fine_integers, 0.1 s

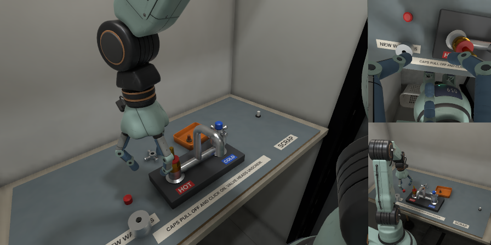R 324 138 161, 0 1 -100, -36 -93 -1, 63, tips 0 -39 146, 34 20 147, -34 20 146. Base. Camera -1 254 456, 72 -47 -51, -58 -81 -8
32404,13810,16098,-30751,5715,24,6314,0,-3948,14628,3426,1983,14652,-3446,1962,14620,0,0,0

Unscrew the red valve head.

33850,10360,18833,-29055,11862,6,6322,0,-3973,14623,3472,2027,14650,-3427,1975,14616,-3,1,0
